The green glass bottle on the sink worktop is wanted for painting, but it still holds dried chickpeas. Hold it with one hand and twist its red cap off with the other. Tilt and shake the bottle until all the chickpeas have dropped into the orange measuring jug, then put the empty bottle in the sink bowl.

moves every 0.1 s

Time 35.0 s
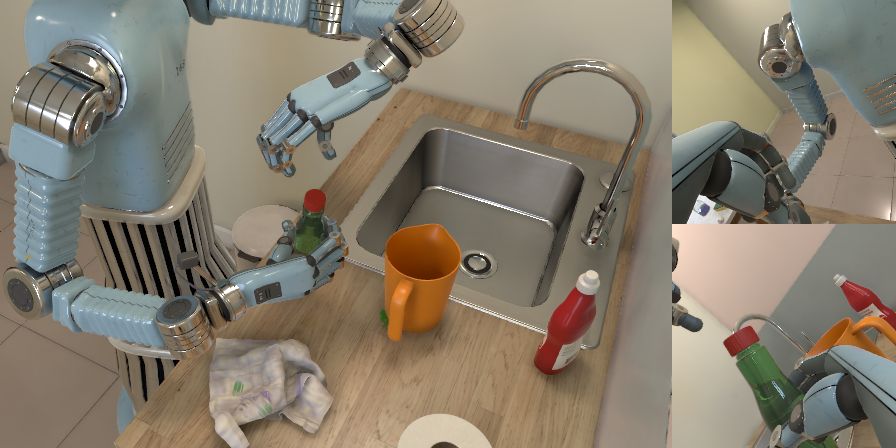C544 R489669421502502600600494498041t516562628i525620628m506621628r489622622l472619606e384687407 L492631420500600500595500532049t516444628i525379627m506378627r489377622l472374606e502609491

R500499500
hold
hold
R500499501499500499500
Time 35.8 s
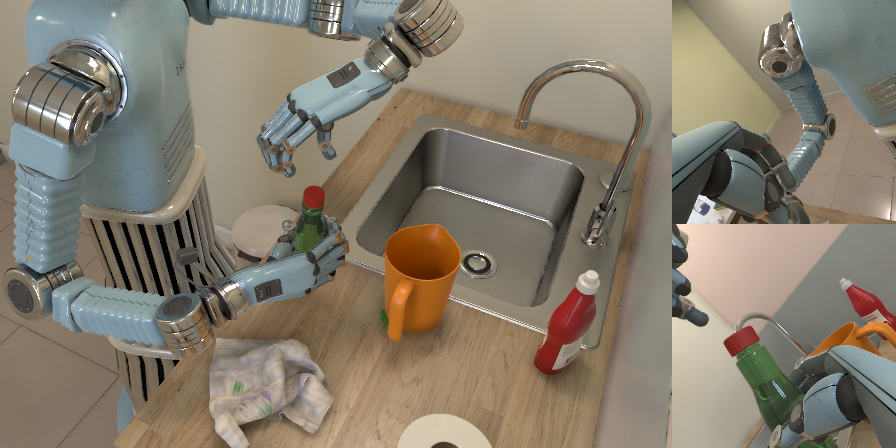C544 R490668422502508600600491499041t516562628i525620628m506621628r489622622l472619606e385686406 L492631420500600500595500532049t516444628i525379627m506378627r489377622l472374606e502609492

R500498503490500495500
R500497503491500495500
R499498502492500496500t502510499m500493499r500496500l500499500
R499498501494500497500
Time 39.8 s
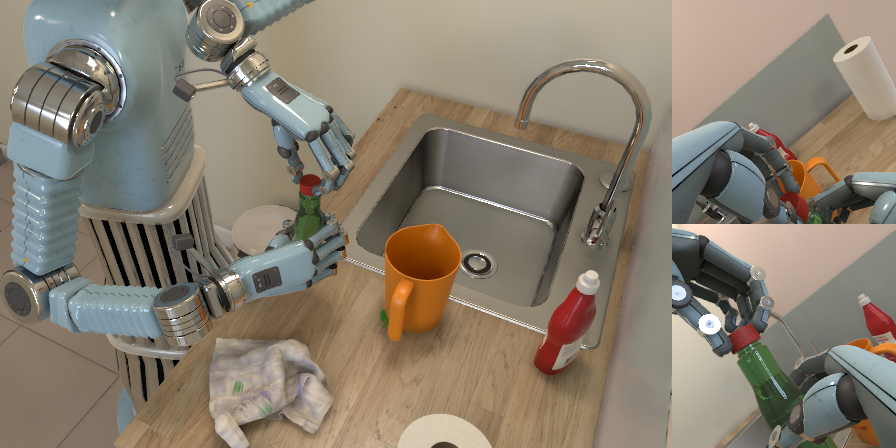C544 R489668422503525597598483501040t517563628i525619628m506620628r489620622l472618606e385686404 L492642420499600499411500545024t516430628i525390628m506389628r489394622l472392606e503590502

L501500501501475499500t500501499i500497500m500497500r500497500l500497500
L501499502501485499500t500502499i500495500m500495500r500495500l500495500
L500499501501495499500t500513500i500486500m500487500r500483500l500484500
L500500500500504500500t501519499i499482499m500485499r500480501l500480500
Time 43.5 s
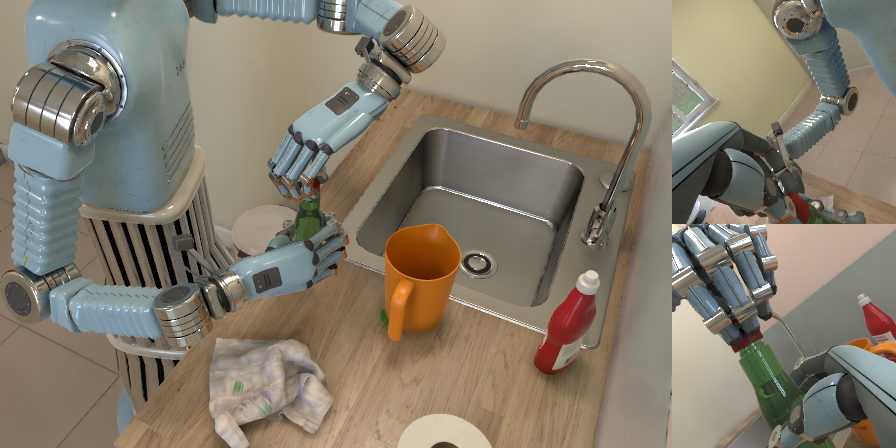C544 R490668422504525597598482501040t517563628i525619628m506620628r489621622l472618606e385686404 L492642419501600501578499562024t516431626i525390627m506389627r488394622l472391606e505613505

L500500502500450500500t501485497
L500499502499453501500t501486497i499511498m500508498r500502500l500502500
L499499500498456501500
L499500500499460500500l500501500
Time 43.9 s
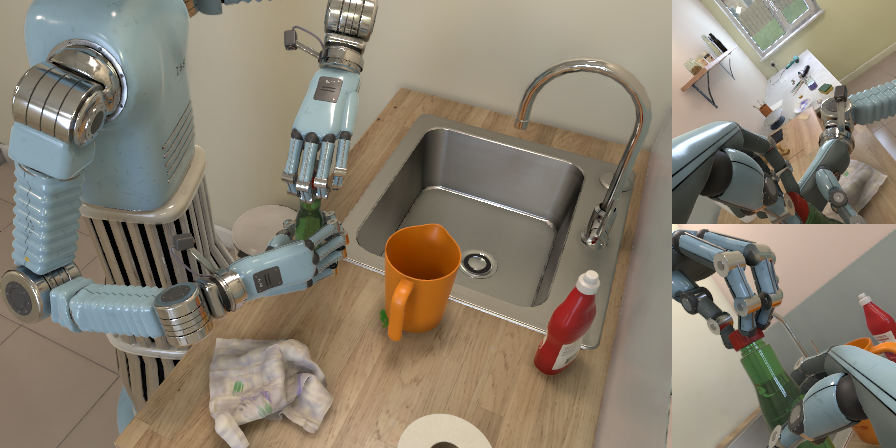C544 R490668423503525597598483501040t517563628i525619628m506620628r489620622l472618606e385686404 L492642420500600501520499598023t516429626i526390627m506388627r488395622l472393606e505607528

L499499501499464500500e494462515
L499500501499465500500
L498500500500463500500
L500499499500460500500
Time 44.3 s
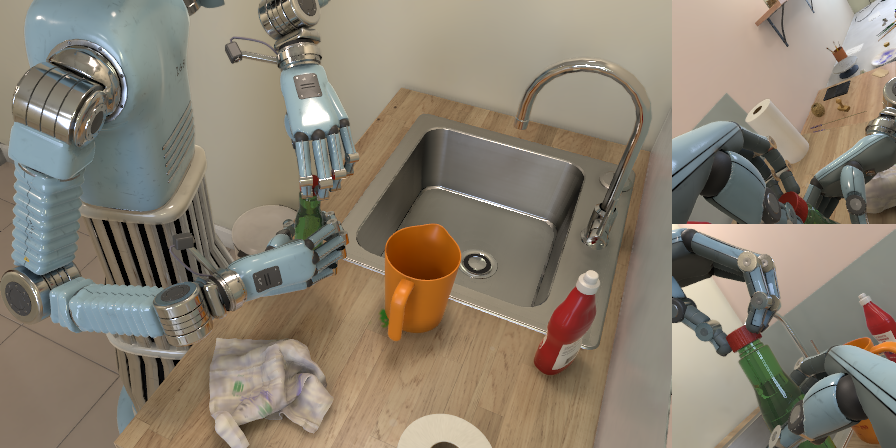C544 R490668423503525597598483501040t517563628i525619628m506620628r489620622l472618606e385686404 L492642420500600501465499594022t516429628i526391627m506389627r488396622l472393606e504594529

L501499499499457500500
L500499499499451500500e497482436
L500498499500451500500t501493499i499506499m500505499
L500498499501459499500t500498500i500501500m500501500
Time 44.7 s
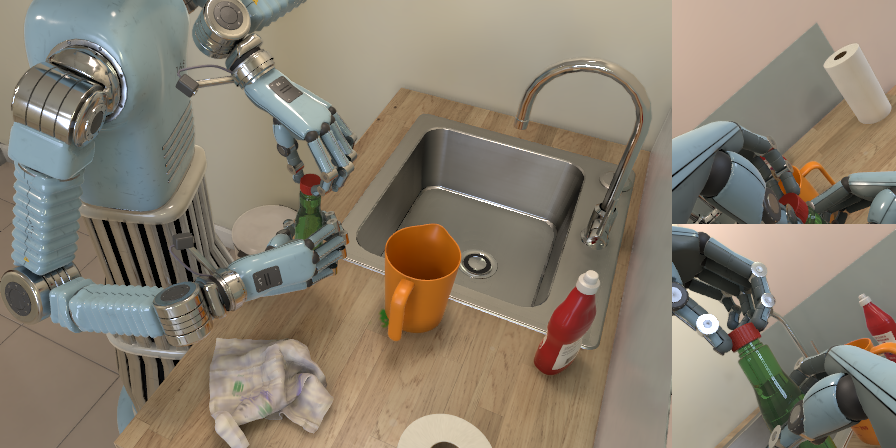C544 R489668423503525597598483501040t517563628i525619628m506620628r489620622l472618606e385686404 L492642419499600499414500550023t515430628i525392627m506389627r488396622l472393606e503588505

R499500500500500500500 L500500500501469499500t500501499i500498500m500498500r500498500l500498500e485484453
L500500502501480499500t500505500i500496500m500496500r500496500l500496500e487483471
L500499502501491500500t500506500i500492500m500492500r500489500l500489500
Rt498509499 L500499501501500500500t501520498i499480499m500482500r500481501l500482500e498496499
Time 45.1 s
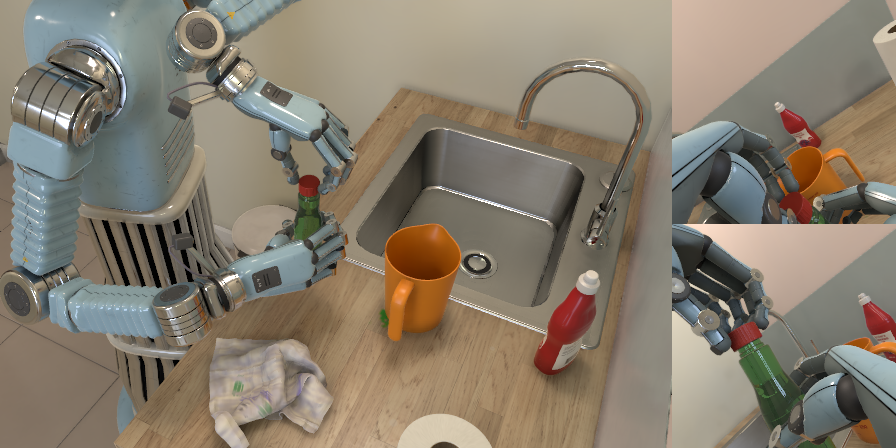C544 R489668423503525597599483501040t517563628i525619628m506620628r489620622l472618606e385686404 L492642420500600500404500528037t515437629i526384628m506382627r488387622l472384607e498583491

L500500500500509500500t501517499i499484500m500484500l501484499e502497511
L500500500500520500500t501510498m500492500r500487500
L499500501500532500500l500493500
L500500502500544501500e516522567
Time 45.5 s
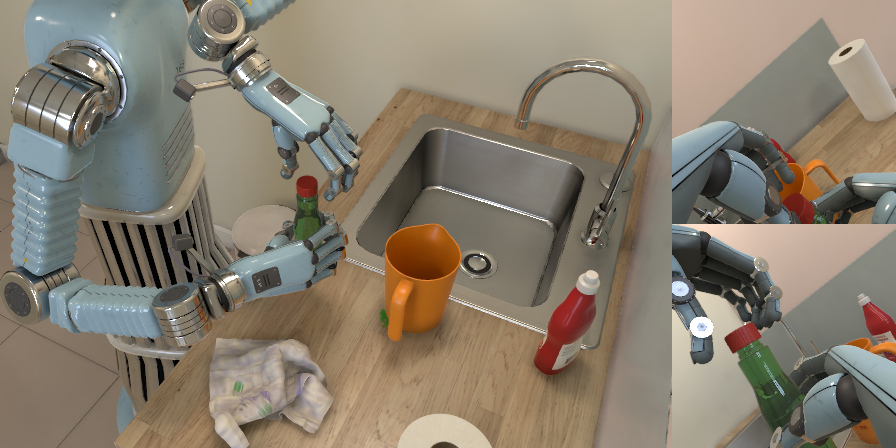C544 R489668423503525597598483501039t515564628i525618628m506620627r489621622l472618606e385686404 L492642419500600501420500561064t516451628i525371628m506370627r488371623l473369606e501584503

L500500502500550501500
L500500502499548500500
Rt501509498 L499500501499544500500t500498500i500502500m500502500r501502500l500502500
L500499500499539501500i500501500m500501500e494495528
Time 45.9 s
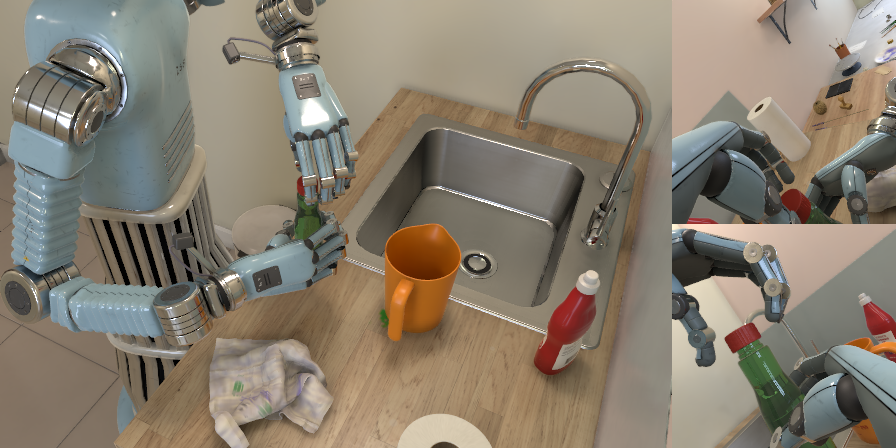C544 R489668423503525597599483501040t515563628i525618628m506620627r489621622l472618606e385686404 L492642420500600502478498598062t516450628i525372628m506371627r489371623l472369606e503592528

R500500500 L501498499499534501500m500501500r500501500l500501500
L502497499498531500500t500498500i500501500m500501500r500501500l500501500e503518503
L502499499499533500500t500498500i500502500m500502500r500502500l500502500e510548491
Re501499501 L501500499500539501500t500497500m500501500r500503500l500503500e511564475
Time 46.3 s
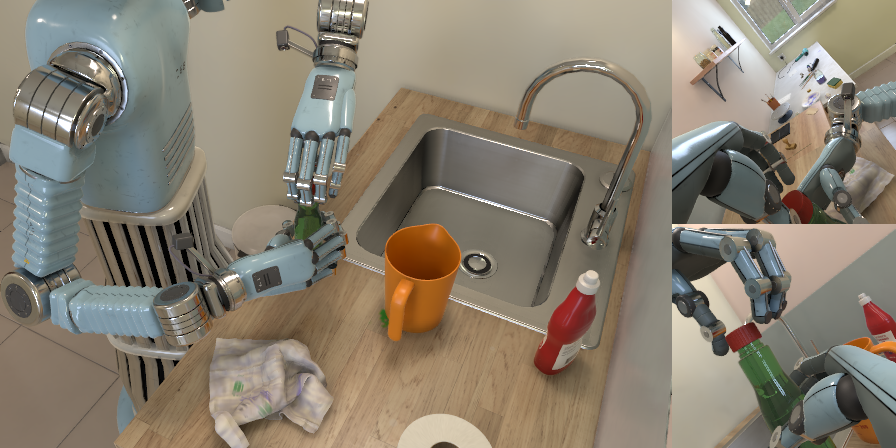C544 R489669423503525597599483501040t516562628i525618628m506620627r489621622l472618606e385687404 L492642420501600501528499596058t516448628i525373628m506373627r489373623l472371606e504600530

L500500500500544501500t500493500i500505500m500503500r500505500l500505500e507552458
L499499500499548501500t500496500i500505500m500505500
L497501500500551501500t500496500i500505500r500505500l500505500
L498499499500544500500t500497500i500505500m500505500r500504500l500504500
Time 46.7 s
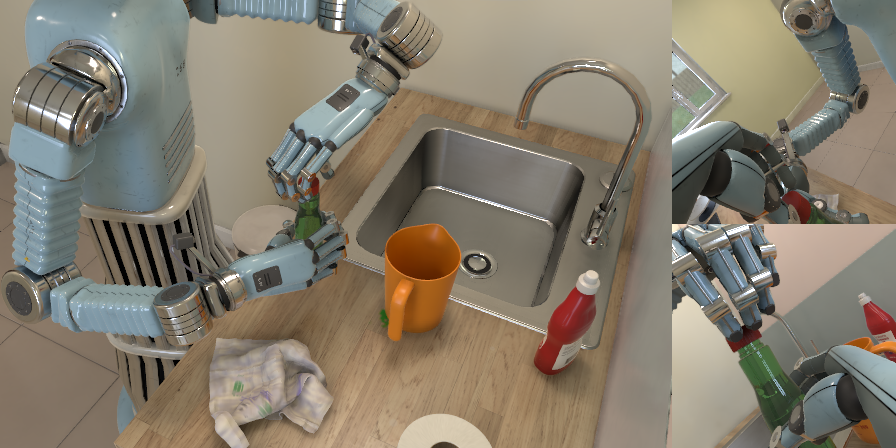C544 R490668423503525597599483501040t516562628i525618628m506620627r489621622l472618606e385686404 L492642420500600499585501553048t516442628i525379628m506377627r489379623l472377606e506614508

L498499499501533500500t500496499i500505500m500505500r500505500l500505500
L498499501501521500500i500505500m500505500r500505500l500505500
L499500502501512499500t500496499i500505500m500505500r500505500l500505500
R500499500 L500500501501505499500t500495499i500505500m500505500r500505500l500505500
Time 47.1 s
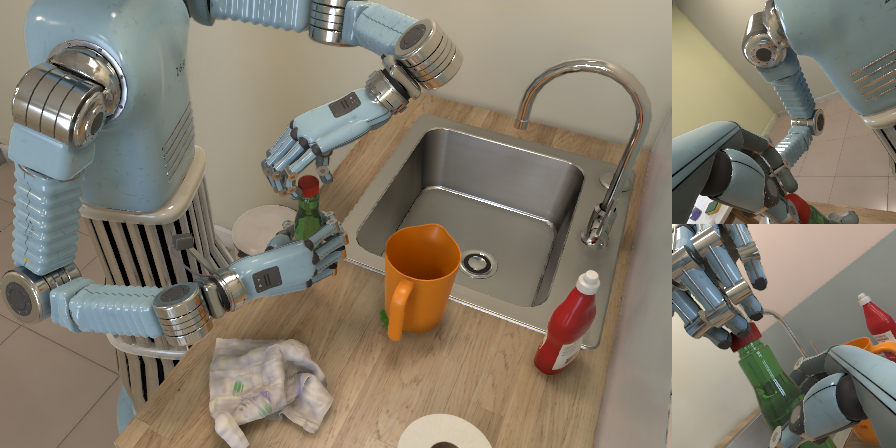C544 R489668423503525597599483501040t516562628i525618628m506620627r489621622l472618606e385686404 L492642420500600499596501527036t517437627i525386628m506384627r489385623l472383606e503612492

Lt500495499i500505500m500505500r500505500l500505500
Lt499495501i500505500m500505500r500505500l500505500
Lt499495501i500505500m500505500r500505500l500505500
Lt500497502i500500499m500505500r500505500l500505500
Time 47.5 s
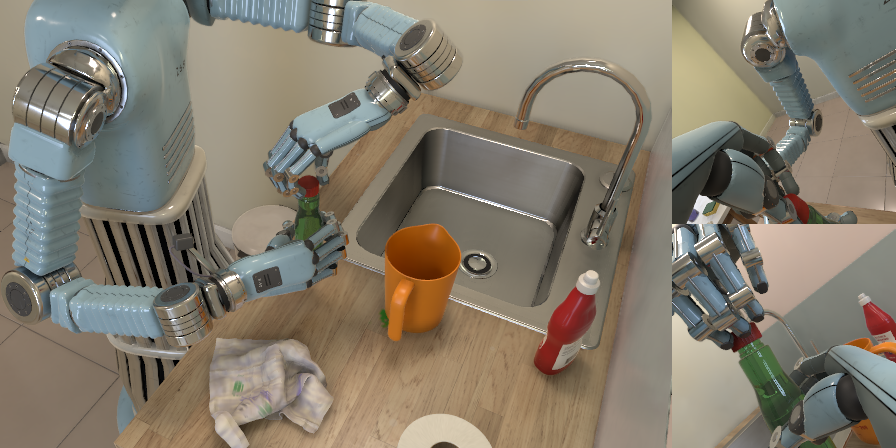C544 R489668423503525597598483501040t516562628i525618628m506620627r489621622l472618606e385686404 L492642420500600500596500528025t516432628i525390628m506389628r489392623l472390606e502612491

L500500501500497500500t501494498i500503499m500501499l500502500
L500500500500494500500t501488497i499506499m500503499
R500499501 L500499501500486500500t501483494i499510498m500505498e506502524
Rt502510499i498492499 L500499501500476500500t501485496
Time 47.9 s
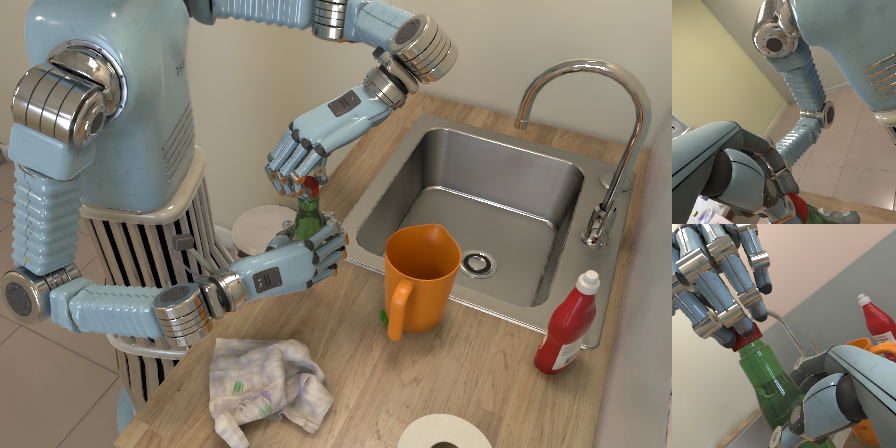C544 R490668422503525597598483501040t516562628i525618628m506620627r489621622l472618606e385686404 L492642419500600500591500543023t516428626i525390627m506388627r489394623l472391606e504612496

L500500501500463500500i499510498l500501500
L500500501500452500500m500507498
L500499501499450500500t502487497e501492564
L499499501499454500500e497473553
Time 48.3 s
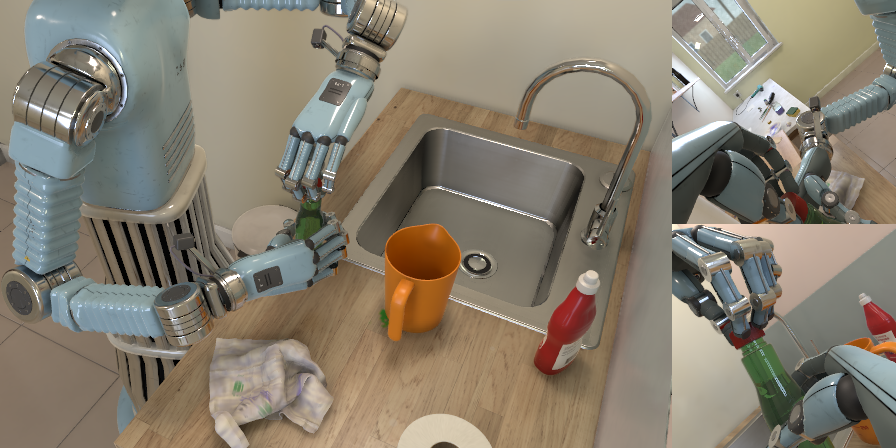C544 R490668423503525597598483501039t517563628i524618628m506620627r489620622l472618606e385686404 L493642420501600501551498586022t516428627i525390627m506388627r489394623l472392606e506612521

L498499501499458500500
L498500500499463501500
L499500500499466501500e494464508
L499500501499466500500
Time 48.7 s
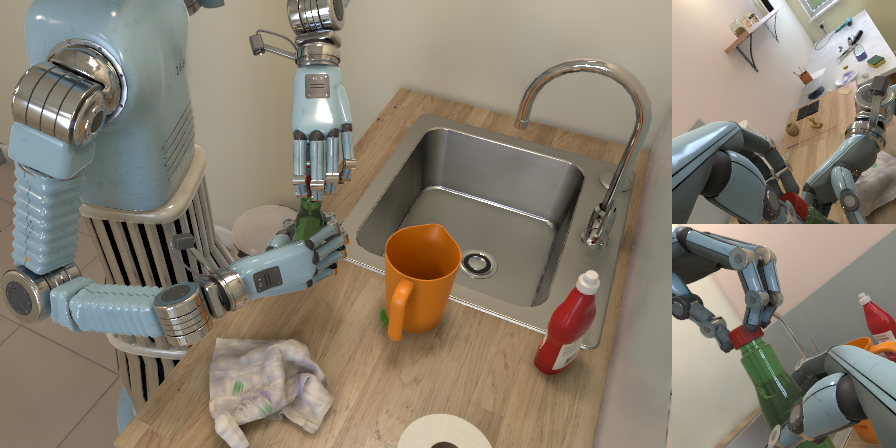C544 R490668423503525597599483501039t517563628i524619628m506620627r489620622l472618606e385686404 L492642420500600501489499599022t516428628i525390627m506388627r489394623l472392606e504596531

L498500501500463500500
L500499500500459500500
L501499499499455500500
Rt499509499i500492499r500496500 L500499498500450499500t501489497m500507499
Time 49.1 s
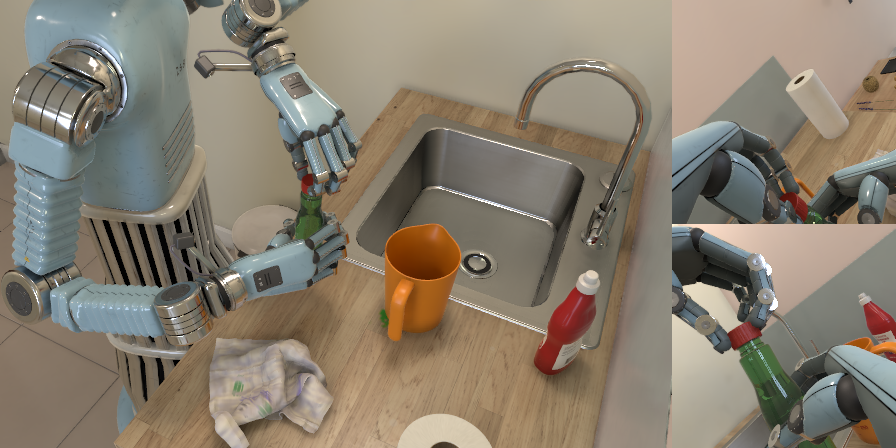C544 R490668423503525597599483501039t517563628i524619628m506620627r489620622l472618606e385686404 L492641420499600500439500579022t516428628i525390627m506388627r489394623l472392606e504590519

L500499499500453499500t501494499i499505500m500503500e489482428
L499500500501462499500t500499500i500499500m500499500e485484441
L500500502501473499500t500502499i500497500m500497500r500497500l500497500e485485459
L500500502501483499500t500503499i500496500m500496500r500495500l500495500e487485474
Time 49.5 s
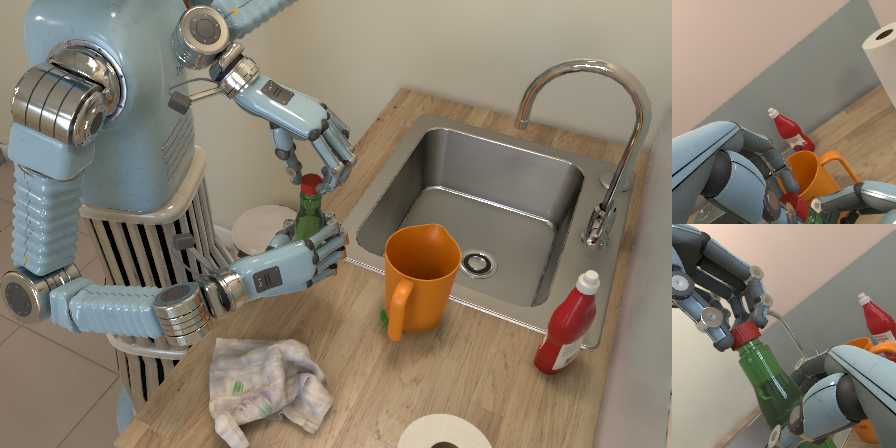C544 R490668423503525597599483501038t517564628i524619628m506620627r489620622l472618606e385686404 L492641419500600499405501531027t516430628i525388627m506386627r489393623l472390606e499584494

Lt501508499i500489500m500490500r500484500l500484500
L500500501501502500500t501519500i500481500m500484500r500482501l501481500
L500500501500513501500t501515499i500486500m500489500r500485500
L500500501500524500500t500511499r500491499l500492499
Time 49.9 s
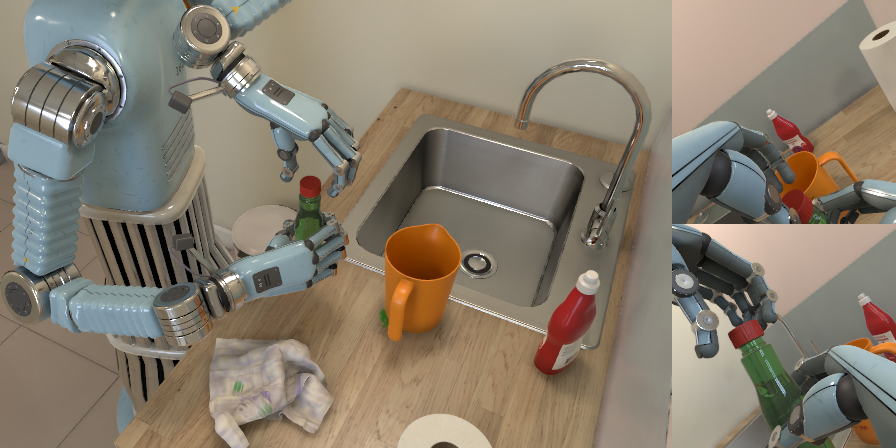C544 R490668423503525597599483501038t517564628i525618628m506620627r489620622l472618606e385686404 L492641419500600500408500540061t516448628i525370628m506371628r489373623l473371606e499582495

L500500501500536500500i499500500l500496500
L500500501500547501500
L500500501500550501500t500501500l500499500
Rt499508498 L499500502499546500500
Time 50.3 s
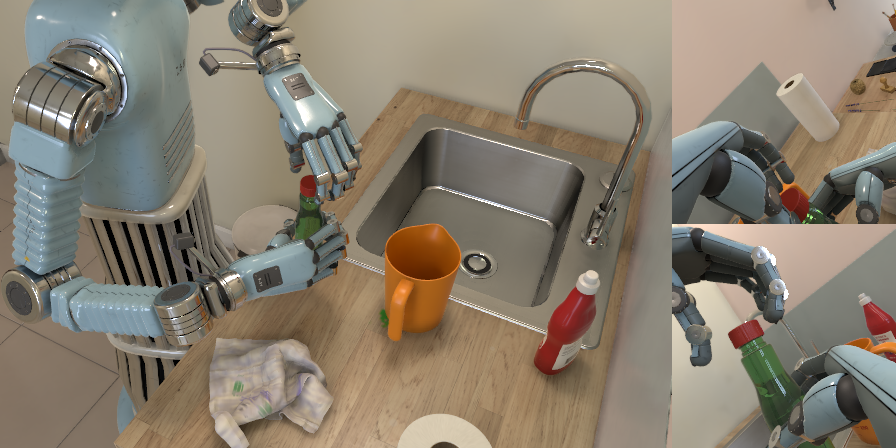C544 R490668423503525597599483501038t517564628i525618628m506620627r489620622l472618606e385686404 L492642420500600502453498588064t516451628i524371628m506371628r489370622l473367606e503588520

L499499501499542500500i500499500r500503500l500503500
L500499500499538501500t500497500i500501500m500501500e495497523
L501498499499533501500i500503500m500502500r500502500l500502500
L502497499498531500500t500496501i500502500r500503500l500503500e506529499
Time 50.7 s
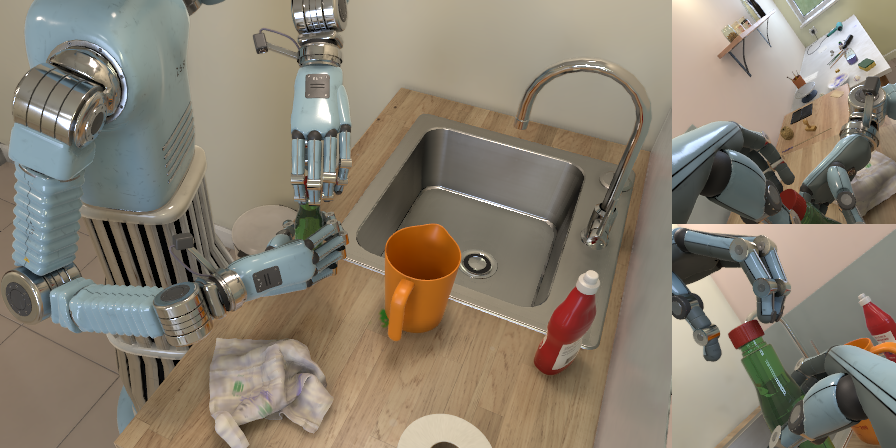C544 R489668423503525597598483501040t516563628i525618628m506620627r489620622l472618606e385686404 L492642420501600501506499600060t516449628i524373628m506372628r489373622l473370606e502590531

L501498499499535500500t500496500i500504500m500504500e511555488
L501500500500540501500t500496500i500502500m500501500e510564470
L500501500500545501500t500501500i500501500m500501500r500501500l500501500
L499500499500550501500t500501500i500501500m500501500r500503500l500503500
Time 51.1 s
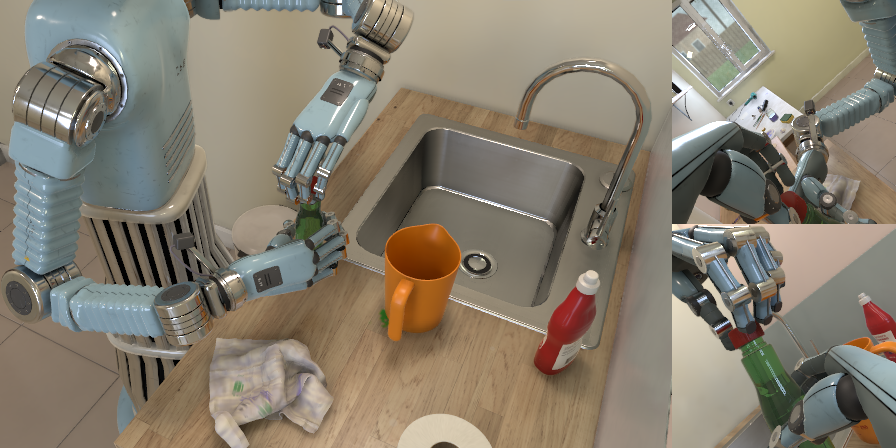C544 R490668423503525597599483501040t516563628i525618628m506620627r489620622l472618606e385686404 L493642420500600500563499577055t516446628i524375628m506374628r489375622l473373606e506612520

L498498499500550501500t500496500i500504500m500503500r500505500l500504500
L497499500500541500500t500497500m500505500r500505500l500505500
L498500500500530500500t500497500i501505500m500505500r500505500l500505500
L499500501501518499500t500498499i501505500m500505500r500505500l500505500
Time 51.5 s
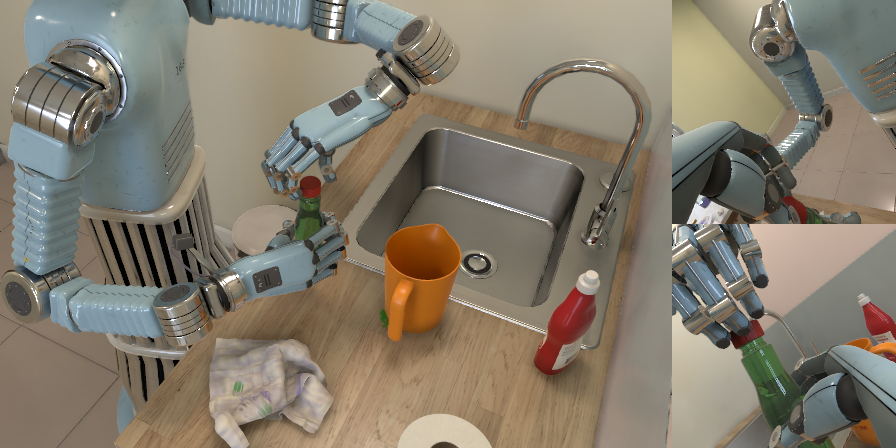C544 R490668423503525597599483501040t516563628i525618628m506620627r489620622l472618606e385686404 L492641420499600499594501535048t516443628i525379628m506379628r489381622l472379606e504612495

L500499501501508499500i500505500m501505500r500505500l500505500
L500499500501500499500t500497500i500505500m501505500r500505500l500505500
L499500500501492500500t500495500i500505500m500505500r500505500l500505500
L500500501501482500500i500505500m500505500r500505500l500505500
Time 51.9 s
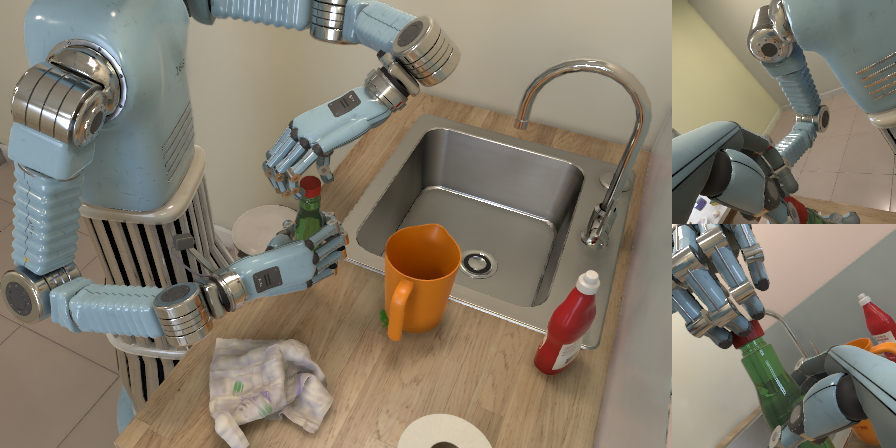C544 R490668423503525597599483501040t516563628i525618628m506620627r489620622l472618606e385686404 L492641419500600500594500533037t516440628i525386628m507385628r489388622l472385606e503612494

L501500501500473500500t500497499i500505500m500505500r500505500l500505500e509505544
L500500501500463500500t500497499i500505500m500505500r500505500l500505500
L500499501500456500500t500497499i500505499m500500499r500505500l500505500
L500499501499453500500t500495500i500505500r500505500l500505500
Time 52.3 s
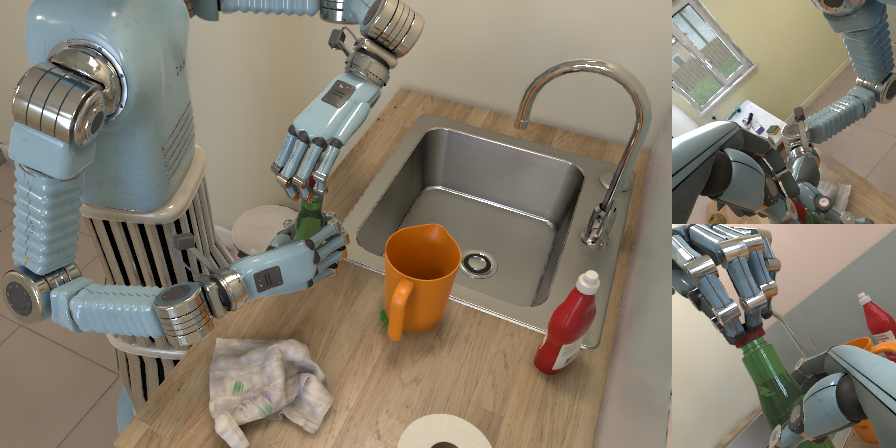C544 R490668423503525597599483501040t516563628i524619628m506620627r489620622l472618606e385686404 L492641419501600501565499576028t516435627i525392627m507389628r489394623l472392606e506613515

L500500501499454500500t500495502i500505500m500499500r500505500l500505500e497478550
L500499501499459500500t500495500i499500500r500505500l500505500e494461537
Re500500502 L500499501499463500500t500493500i499502500m500502500r500499500l500498500
L499499501499465500500t500491497i499507498m500504499e494464510
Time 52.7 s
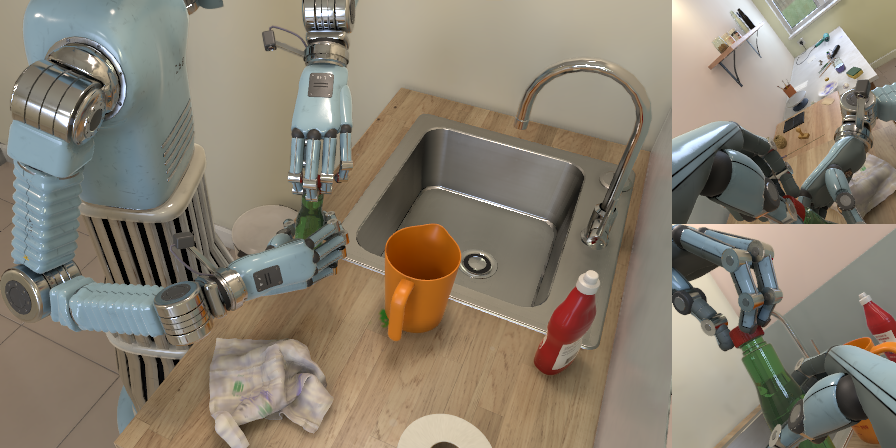C544 R489669423503526597599484501040t517563628i524619628m506620628r489620622l472618606e385685404 L492642420500600501501499600022t516429628i525393628m507387628r489398623l472395606e504599531

L499501501499466500500t501486496i499511497m499507498
L500498500500467500500t501487495i499512497
L500499500500463500500t501487496m500508498l500501500
L501499499500457500500e501485455
